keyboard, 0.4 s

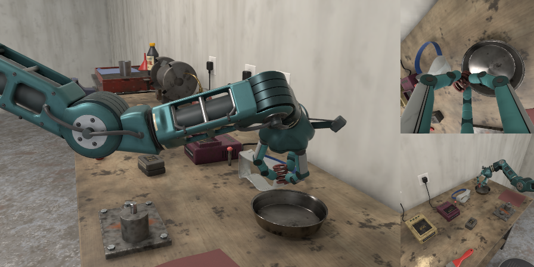R 170 293 659, 13 92 38, -55 38 -74, 24, tips 0 -23 152, 11 6 148, -22 13 152. Camera 393, 0 30 95, 100 1 0

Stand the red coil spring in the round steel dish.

> d8 f38 s15 i5 e12 j7 x15
